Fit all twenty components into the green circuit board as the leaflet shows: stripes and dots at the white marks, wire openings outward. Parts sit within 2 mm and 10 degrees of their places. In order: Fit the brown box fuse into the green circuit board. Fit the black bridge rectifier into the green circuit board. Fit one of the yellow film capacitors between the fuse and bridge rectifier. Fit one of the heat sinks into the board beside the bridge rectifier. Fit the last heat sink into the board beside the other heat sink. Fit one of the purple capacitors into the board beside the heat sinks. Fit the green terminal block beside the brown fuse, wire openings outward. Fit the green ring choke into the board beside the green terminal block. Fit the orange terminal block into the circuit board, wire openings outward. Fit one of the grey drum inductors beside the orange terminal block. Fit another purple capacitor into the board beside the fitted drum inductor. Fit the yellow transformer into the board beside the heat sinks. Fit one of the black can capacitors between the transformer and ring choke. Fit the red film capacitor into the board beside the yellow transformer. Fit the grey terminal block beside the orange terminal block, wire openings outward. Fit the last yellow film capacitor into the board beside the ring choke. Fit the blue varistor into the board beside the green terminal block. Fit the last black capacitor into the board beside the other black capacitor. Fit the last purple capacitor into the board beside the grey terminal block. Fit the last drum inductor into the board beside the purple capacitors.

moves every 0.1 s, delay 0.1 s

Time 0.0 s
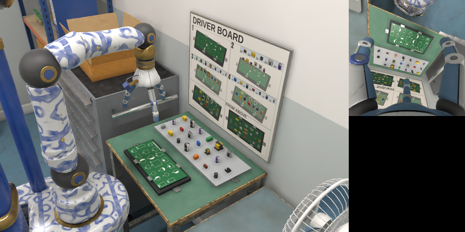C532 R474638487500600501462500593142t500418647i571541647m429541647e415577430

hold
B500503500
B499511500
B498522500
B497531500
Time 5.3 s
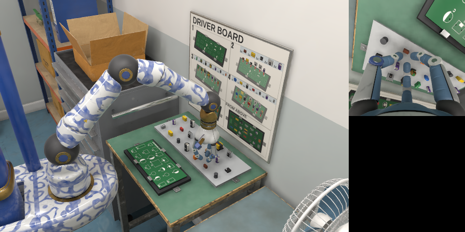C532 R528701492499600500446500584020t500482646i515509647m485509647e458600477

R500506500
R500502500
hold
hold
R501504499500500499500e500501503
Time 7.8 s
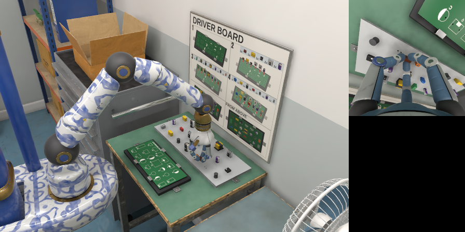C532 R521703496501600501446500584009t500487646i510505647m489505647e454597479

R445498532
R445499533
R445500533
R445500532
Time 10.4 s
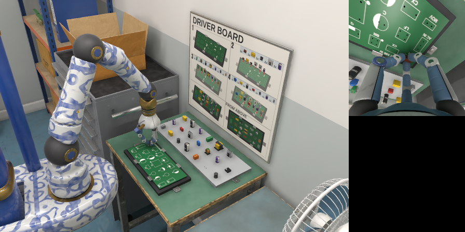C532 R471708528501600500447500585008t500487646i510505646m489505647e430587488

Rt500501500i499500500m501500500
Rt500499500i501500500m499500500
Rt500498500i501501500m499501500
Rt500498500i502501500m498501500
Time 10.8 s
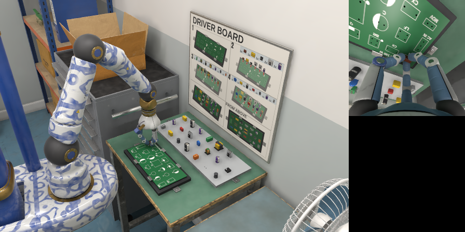C532 R471708528501600500448500585010t500487646i511506647m488506647e431587488

Rt500497500i502502500m498502500
Rt500499500
Rt500499500i503502500m498502500
R500498499t500499500
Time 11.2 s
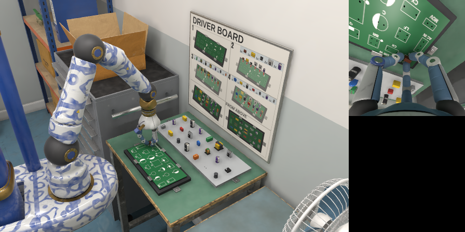C532 R471708528501600500447500585015t500484646i513507647m486507647e431587488

R501491499
R504483498500502500500t500497501i502502500m498502500
R519485490500508500500t500493501i506504500m494504500e498497495
R535491482500516500500
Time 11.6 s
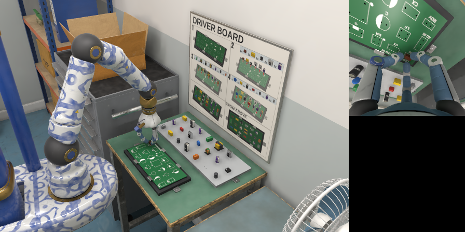C532 R472705527501600501448500586019t500483646i515509647m485508647e429586486

R547497476500523500500m496502500
R551499473500528500500
R553500472500531500500
R553500472500533500500
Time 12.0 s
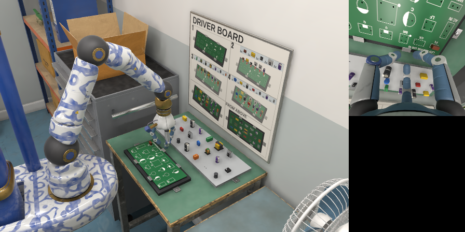C532 R489702518500600501477499597031t500477647i521512647m479512647e435588486

R553500472500534500500
R553500471500535499500
R553500471500534499500
R553500472500534499500
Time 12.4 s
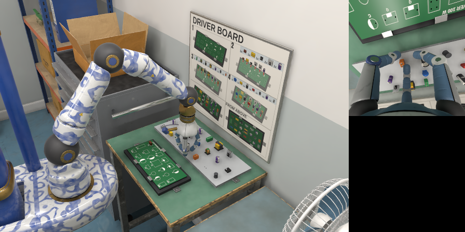C532 R512702505500600501527499596032t500476647i521512647m479512647e447595487

R553500472500533499500
R552501472500531499500
R549502474500527499500
R543505477500522499500
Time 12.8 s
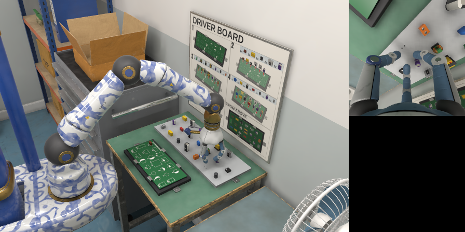C532 R534702493500600500569500573032t500476647i521512647m479512647e461606486

R530510485500514499500
R517514492501508499500e513518500
R507510497e505509502
hold
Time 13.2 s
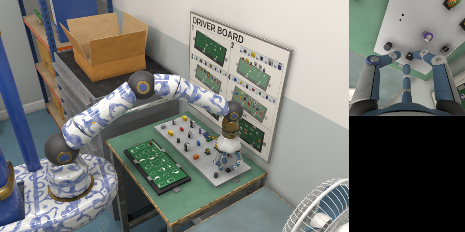C532 R548706486500600501584500554032t500476647i521512647m479512647e471618484

R500500500
hold
R499501500
R499504501499500499500
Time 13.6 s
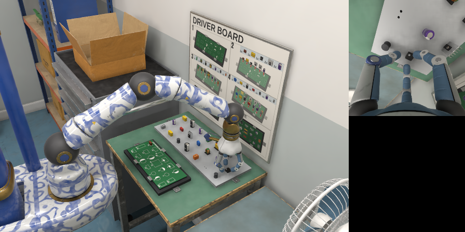C532 R548707486501600501584499554032t500476647i521512647m479512647e471618485

R499507501
R499509501
R500508500
hold
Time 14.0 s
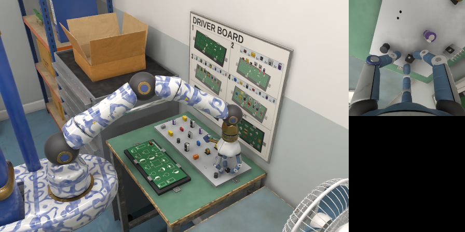C532 R548710486502600500584499554032t500476647i521512647m479512647e471619485

R500501500
Rt500504500i497498500m503499500
Rt500506500i495497500m505498500
hold
Rt500505500i495497500m505497500
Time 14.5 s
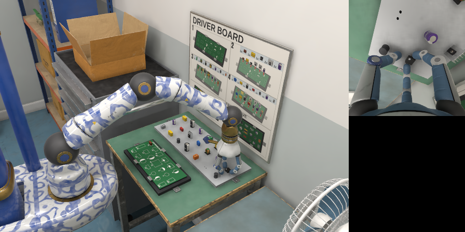C532 R548711486501600500584499554027t500480647i519511647m481511647e471619485

Rt500502499i498499499m502498499
Rt500503499i496498498m504497498
Rt500502499
R500496500t500501499m504499498
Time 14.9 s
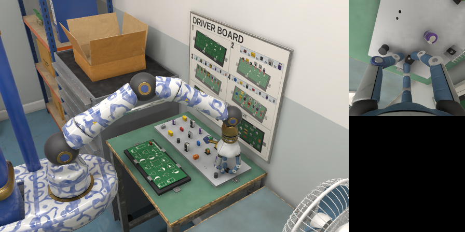C532 R548711486502600500584499554019t500484646i516509646m484508647e471619485

R498491500
R491483503
R481479507
R466483512
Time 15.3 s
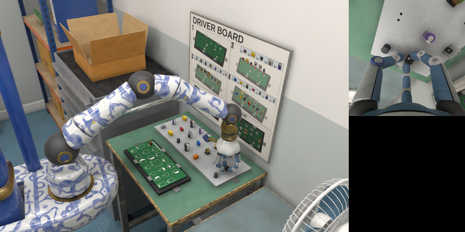C532 R547707487502600500584498554018t500485645i516508646m484508646e469616486

R454491515
R449497517
R447499518
R448500518
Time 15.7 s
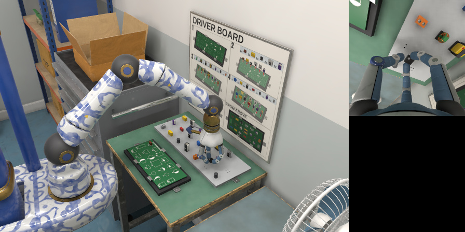C532 R529703493502600501584498554018t500485645i516508646m484508646e456603488

R448499518
R447499518
R447500518500500502500
R448500518
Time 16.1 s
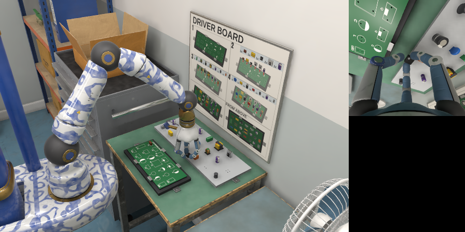C532 R507703501502600501584497554018t500485645i516508646m484508646e441592489

R450500517
R455501515
R464504513
R478507508
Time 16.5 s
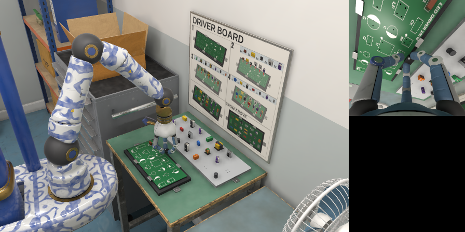C532 R486703508502600501584498554018t500485645i516508646m484508646e429586487

R490508503
R498506501
R500502500
hold
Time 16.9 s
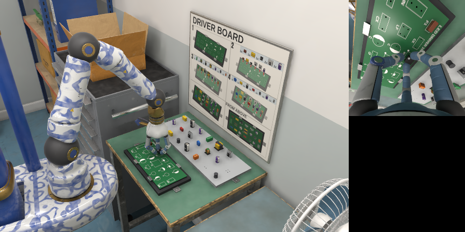C532 R480706510501600501584499554018t500485645i516508646m484508646e427586488

hold
hold
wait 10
R500502499500498500500e499501504
R500504499500497500500
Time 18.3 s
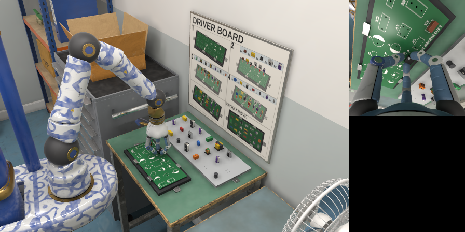C532 R480706510501600501584499554018t500485645i516508646m484508646e427586488

R500504500
R500503500
R500503500
hold
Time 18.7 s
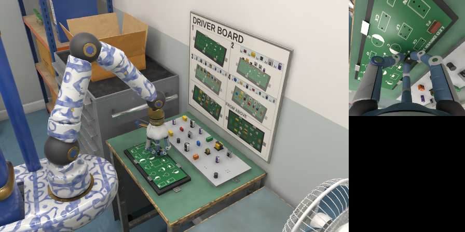C532 R480708510501600501583499556018t500485645i516508646m484508646e427586489

R500501499
hold
R500500500
hold
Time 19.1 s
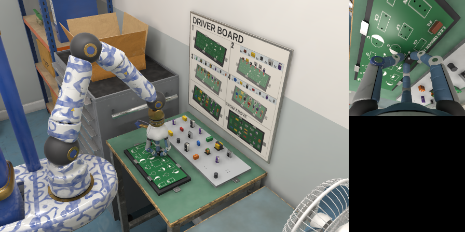C532 R480708510501600501583499556018t500485645i516508646m484508646e428587489

hold
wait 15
R500501500
hold
Rt500498500i498500499m501500499
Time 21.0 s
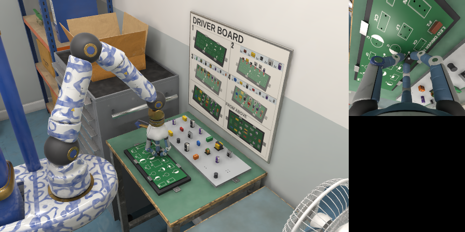C532 R480709510501600501583499556018t500485645i516508646m484508646e428587490

R500500500t500495501i501502500m498502500
Rt500493501i503503500m496503500
Rt500494501i504503500m496503501
Ri504503501
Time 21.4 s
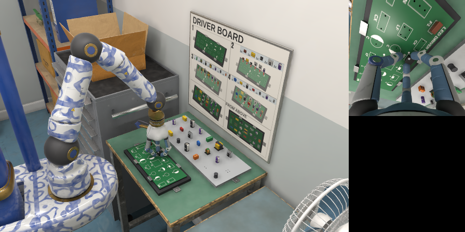C532 R480709510501600501583499556023t500481646i517509646m482509646e428587490

R500498500t500498501i502501501m499501501
R501491501500499500500
R503483505500497500500t500502500i497499500m502499500
R508482519500489500500t500503499i496498498m504498498
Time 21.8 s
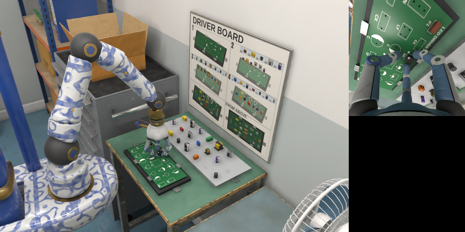C532 R480707510501600501583499556030t500477647i521512647m480511647e427586489

R515487535500480500500t500504499i495497498m505497498
R520494547500472500500t500501500i498499500m502500500
R522498551500467500500t500502499i497498499m503499499
R523500553501463500500t500500501i501501501m499501501
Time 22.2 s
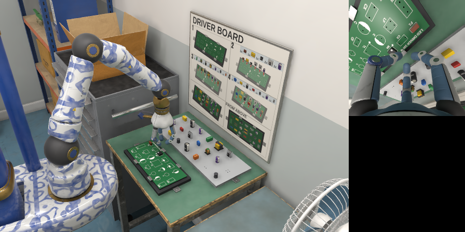C532 R486701523500600501565499576022t500480646i516509646m484509645e429589493

R524500553501461499500
R524501554501460499500t500499501
R523501554501460499500
R523501554501462500500
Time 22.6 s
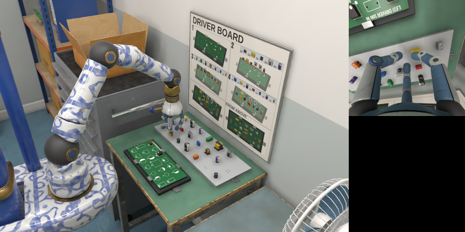C532 R496701546500600500514500599023t500480647i517510646m483510646e439599503

R523500554502464500500
R523501550502468499500
R521502545502473499500
R515506533501482499500
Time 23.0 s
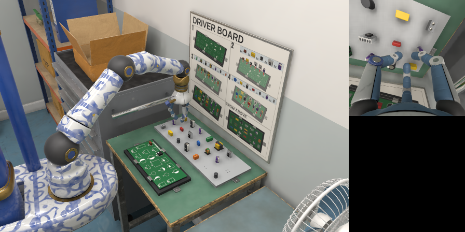C532 R506701568500600500462500592023t500480647i517510646m483510646e450617513

R509510520501491499500
R504507509
R502503503501499500500
hold
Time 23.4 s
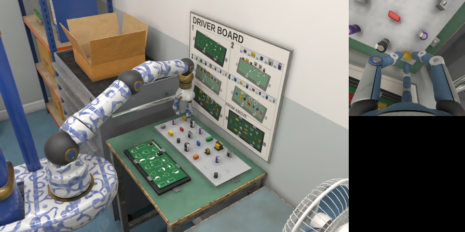C532 R510704578500600500446500584023t500480647i517510646m483510646e455632518

hold
hold
hold
R500499501
hold
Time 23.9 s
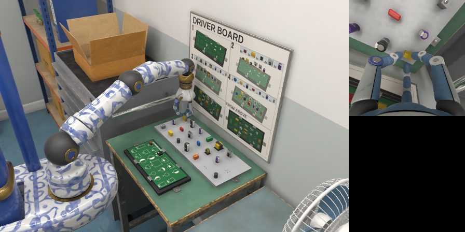C532 R510704578500600501446499584023t500480647i517510646m483510646e456632518

hold
hold
R500505500
R500510500500499499500
R500512500
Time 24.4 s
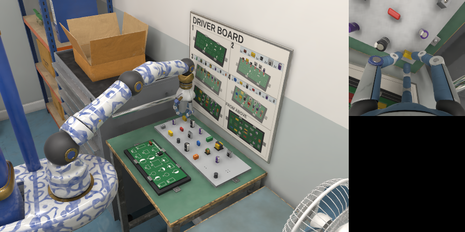C532 R510705578500600501446499584023t500480647i517510646m483510646e456633518

R499508500
R500504500
hold
R500500499t500504499i498499500m502499500
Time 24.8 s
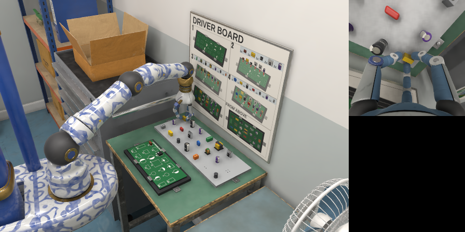C532 R510709578501600501445500584023t500480647i517510646m483510646e456633518

Rt500506499i496497500m504498500
Rt500505500
Rt500504500i496497500m504498500
Rt500504500i496498500m504498500
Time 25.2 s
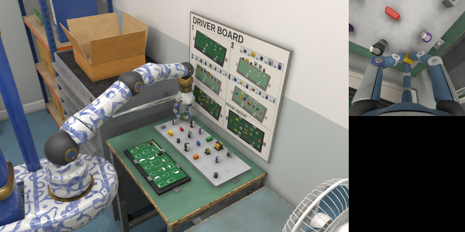C532 R510709578501600501445500584016t500485646i514508647m486508646e455633518

Rt500499500i495498500m502499500
Rt500502499i497498498m503498498
Rt500503498i496498497m504497497
Rt500504498
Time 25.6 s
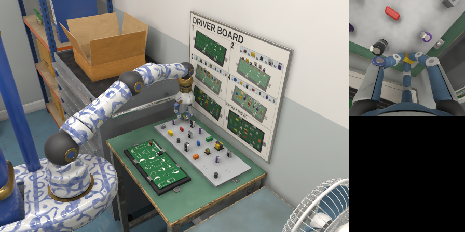C532 R510709578501600501445500584013t500486647i512506647m487507647e455633518

R500496500m504498498
R499490499
R495482492
R491478483e488465490
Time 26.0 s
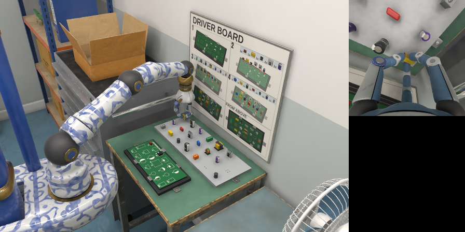C532 R510706578501600501445500584012t500487646i512507646m487507646e455632518

R484482470
R478490460
R475496454
R474498453
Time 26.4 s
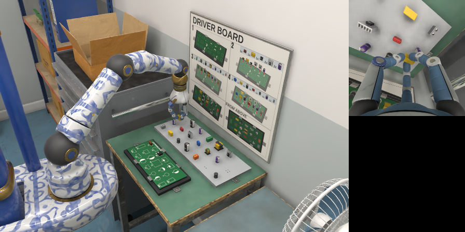C532 R502700564501600502446499584012t500487646i512507646m487507646e448613511

R474499454499500501500
R475500454
R475500454
R475500454
